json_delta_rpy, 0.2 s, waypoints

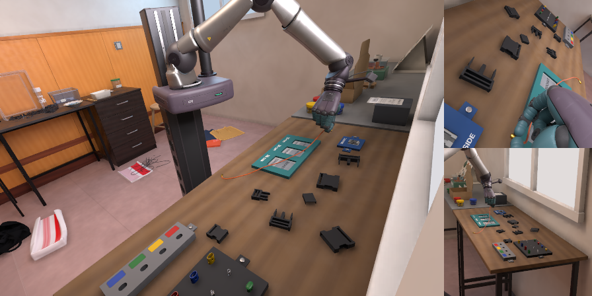R 473 333 50, 0 -1 -100, 35 -94 1, 0, tips 18 36 107, 19 52 108, 6 45 63, -10 43 56, -22 42 51. Base. Camera 927 -310 404, -80 39 -46, 50 86 -13

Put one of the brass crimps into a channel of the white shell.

{"arm": {"position": {"x": -10.9, "y": 74.8, "z": 0.0}, "rotation": {"roll": 0.0, "pitch": -0.2, "yaw": -0.7}, "thumb": {"thumb_x": 0.3, "thumb_y": 6.9, "thumb_z": -3.4}, "index": {"index_x": 1.5, "index_y": -5.6, "index_z": -3.2}, "middle": {"middle_x": 0.0, "middle_y": 0.0, "middle_z": 0.7}, "ring": {"ring_x": -0.1, "ring_y": 0.2, "ring_z": -0.1}, "little": {"little_x": 0.4, "little_y": 0.0, "little_z": -0.1}}, "base": {"forward": 0.0, "left": -0.2, "turn_left": 0.0}}
